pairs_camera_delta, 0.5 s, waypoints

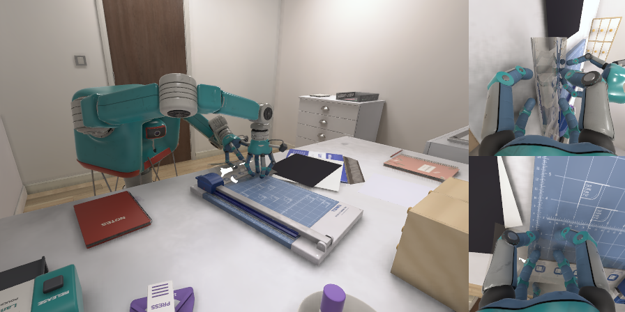R 91 60 856, 3 95 32, -99 8 -14, 34, tips 0 -24 123, 24 0 123, 0 23 123, -24 0 123. L 35 19 949, 50 74 -46, 80 -59 -8, 60, tips 0 37 123, 37 0 123, 0 -37 123, -37 0 123. Camera 376, 1 -94 -34

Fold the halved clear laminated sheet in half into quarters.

R: position x=+0 y=+2 z=+1 rotation rx=-0.1 ry=-0.1 rz=+0.0 grip=+7 thumb thumb_x=+0 thumb_y=+0 thumb_z=+0 index index_x=+0 index_y=+0 index_z=+0 middle middle_x=+0 middle_y=+7 middle_z=+2 ring ring_x=-3 ring_y=+0 ring_z=+1 | L: position x=+2 y=+0 z=-1 rotation rx=+0.0 ry=+0.0 rz=+0.0 grip=-13 thumb thumb_x=+0 thumb_y=-8 thumb_z=+0 index index_x=-6 index_y=+0 index_z=+0 middle middle_x=+0 middle_y=+6 middle_z=+0 ring ring_x=+6 ring_y=+0 ring_z=+0
